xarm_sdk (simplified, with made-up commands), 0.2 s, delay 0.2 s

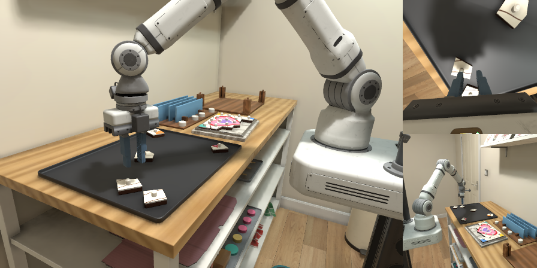R 487 420 952, 0 0 -100, -32 -95 0, 26. Base. Camera 107 847 1200, 42 -85 -31, -89 -45 4
arm.set_servo_cartesian([487.4, 420.3, 951.5, 179.9, 0.1, -18.8])
arm.set_gripper_position(202)
base.move(0.0, 0.0, 0.0)

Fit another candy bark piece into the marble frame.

arm.set_servo_cartesian([489.6, 442.9, 944.3, 180.0, 0.0, -17.9])
base.move(-0.1, 0.0, 0.0)
